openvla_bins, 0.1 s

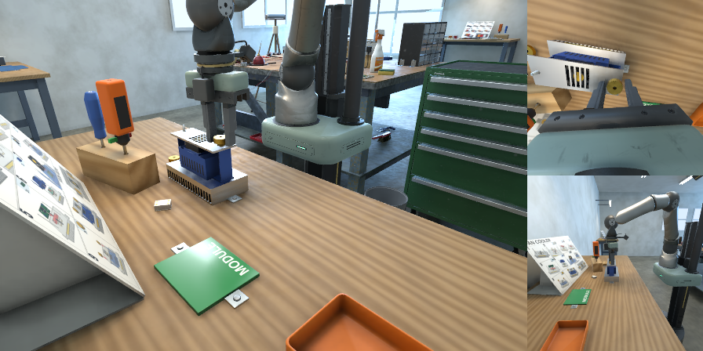R -82 -73 624, 2 91 42, 84 21 -50, 35. Base. Camera 321, -2 -91 -42

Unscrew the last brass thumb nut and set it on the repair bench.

128 128 128 127 98 114 0 128 128 128
